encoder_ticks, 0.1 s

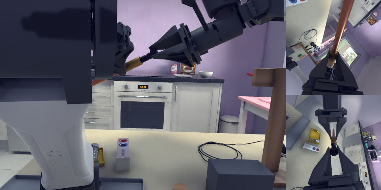R joints 55 9 88 21 74 107, 286 172 306, 26 86 -44, 53 25 81, 23. L joints -15 -40 122 51 38 -90, 319 258 258, 64 -65 -41, 65 17 74, 21. Camera -198 197 288, 98 0 -19, 1 -100 3
2670,2145,3049,2283,2887,3268,23,1878,1588,3435,2628,2477,1020,21

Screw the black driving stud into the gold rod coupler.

2671,2145,3052,2283,2886,3305,46,1877,1589,3435,2628,2477,1019,11
